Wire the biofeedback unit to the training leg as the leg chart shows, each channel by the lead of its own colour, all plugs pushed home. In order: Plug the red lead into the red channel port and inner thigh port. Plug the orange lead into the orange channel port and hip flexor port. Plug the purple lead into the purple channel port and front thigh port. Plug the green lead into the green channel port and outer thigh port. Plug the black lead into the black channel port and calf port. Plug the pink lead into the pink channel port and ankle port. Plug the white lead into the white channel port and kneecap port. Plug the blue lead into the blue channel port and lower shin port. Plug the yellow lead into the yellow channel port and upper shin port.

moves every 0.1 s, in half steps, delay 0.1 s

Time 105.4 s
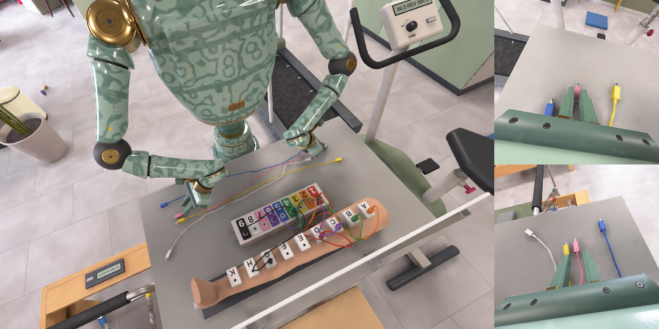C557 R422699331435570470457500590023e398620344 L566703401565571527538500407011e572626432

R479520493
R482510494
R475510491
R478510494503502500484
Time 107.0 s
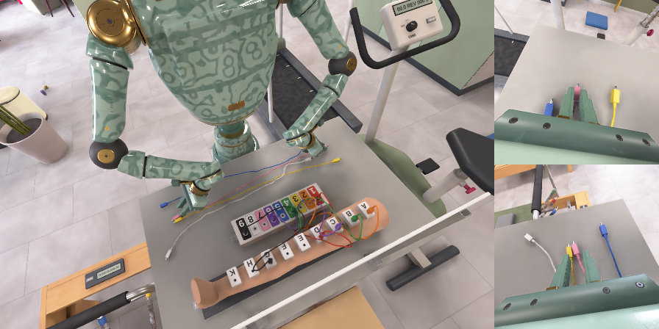C557 R422696331436571470458500591023e396619344 L566703400565571527538500407011e572626432

hold
R489514496500484500493
R481528492500472500500
R480528490500480500500
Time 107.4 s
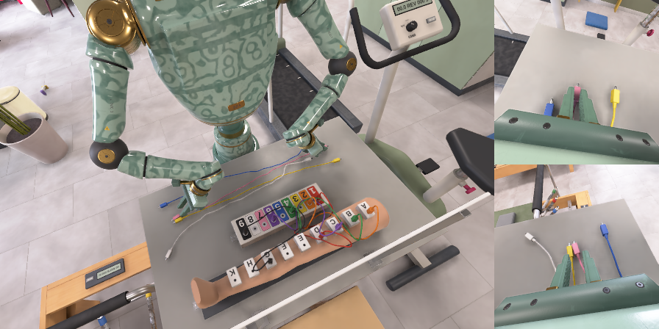C557 R420698330438570466451500587016e394619345 L566703400565571527538500407011e572626432

R483520491
R484510490
R479508489500500500484
R480508490
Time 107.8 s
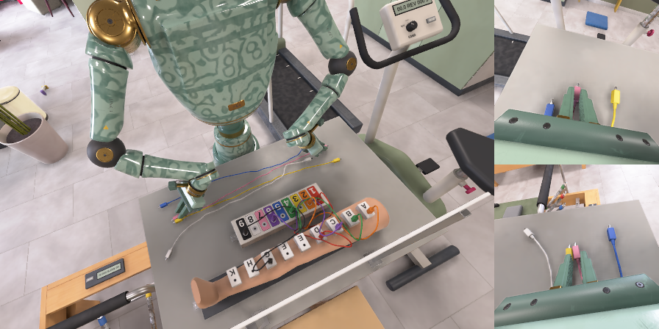C557 R418701328440570462446500584000e392619345 L566703401565571527538500407011e572626432

hold
hold
hold
R496498501500500500523
